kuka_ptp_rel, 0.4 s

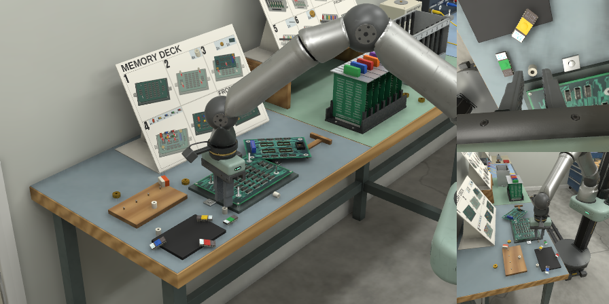R joints -11 47 6 83 -6 50 -41, 624 158 42, 0 0 -100, 87 -50 0, 23. Torso joints 506. Base. Camera -7 1537 1004, 36 -80 -48, -92 -40 -2

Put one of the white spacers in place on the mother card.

PTP_REL {A1 -0.46, A2 1.66, A3 -0.49, A4 0.56, A5 -0.54, A6 -2.25, A7 0.51}
